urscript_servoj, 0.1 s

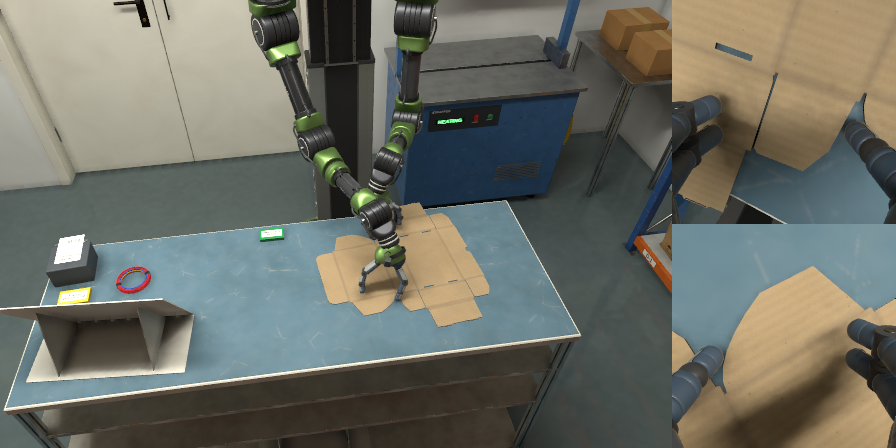R joints -24 32 57 8 -48 115, 730 10 826, 46 -31 -83, -32 -93 17, 88, tips 0 -53 145, 12 52 147, -12 52 147. L joints -23 -4 111 15 -78 129, 460 71 826, 14 23 -96, 36 -92 -16, 88, tips 0 53 146, 12 -52 146, -12 -52 146. Torso joints 624. Base. Camera 1703 -207 2055, -72 7 -69, 12 99 -3
servoj([-0.4199, 0.5591, 0.9945, 0.1405, -0.8355, 2.0111]) # right
rq_move(76) # right
set_thumb([0.000, -0.053, 0.145]) # right
set_index([0.012, 0.052, 0.147]) # right
set_middle([-0.012, 0.052, 0.147]) # right
servoj([-0.3985, -0.0759, 1.9432, 0.2622, -1.3600, 2.2555]) # left
rq_move(78) # left
set_thumb([0.000, 0.053, 0.146]) # left
set_index([0.012, -0.052, 0.146]) # left
set_middle([-0.012, -0.052, 0.146]) # left
set_torso([0.624])
set_base([0.000, 0.000, 0.0000])

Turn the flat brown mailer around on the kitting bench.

servoj([-0.4280, 0.5396, 1.0295, 0.1368, -0.8613, 2.0267]) # right
set_index([0.012, 0.052, 0.146]) # right
set_middle([-0.012, 0.052, 0.146]) # right
servoj([-0.3737, -0.0786, 1.9423, 0.2674, -1.3663, 2.2313]) # left
rq_move(77) # left
set_base([0.000, 0.000, 0.0004])
